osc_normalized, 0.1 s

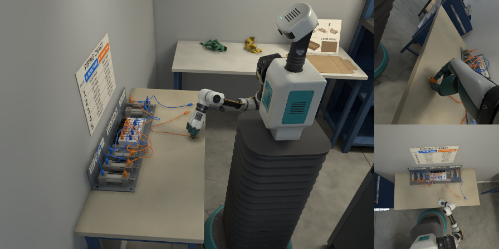R 342 -206 875, 24 -7 -97, 32 95 1, 0, tips 15 37 124, 15 60 126, 6 44 67, -10 40 59, -21 41 54. Base. Camera 467 962 1864, -6 -79 -61, -100 6 2

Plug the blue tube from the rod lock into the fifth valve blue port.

[0.004, -0.013, 0.008, 0.001, 0.001, 0.008, 1.00, 0.000, 0.000, 0.000, 0.000, 0.000, 0.000, 0.000, 0.000, -0.006, 0.000, 0.006, -0.011, -0.006, 0.005, -0.009, 0.000, 0.000, 0.000]
